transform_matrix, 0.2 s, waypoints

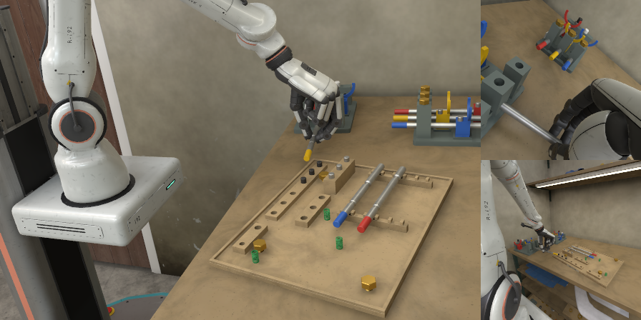R 509 275 49, -10 1 -99, 99 9 -10, 6, tips 20 54 176, 33 82 178, 7 80 177, -15 61 79, -31 60 72. Base. Camera 798 -847 541, -36 83 -42, 93 34 -13
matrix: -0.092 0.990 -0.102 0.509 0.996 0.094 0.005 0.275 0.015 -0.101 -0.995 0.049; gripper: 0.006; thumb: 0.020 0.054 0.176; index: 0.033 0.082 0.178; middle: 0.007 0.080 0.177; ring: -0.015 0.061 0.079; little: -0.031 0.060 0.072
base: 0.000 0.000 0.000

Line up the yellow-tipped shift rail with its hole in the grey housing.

matrix: -0.092 0.990 -0.103 0.508 0.996 0.093 0.004 0.286 0.014 -0.102 -0.995 0.050; gripper: 0.000; thumb: 0.024 0.090 0.159; index: 0.030 0.062 0.169; middle: 0.008 0.061 0.167; ring: -0.015 0.062 0.079; little: -0.030 0.059 0.072
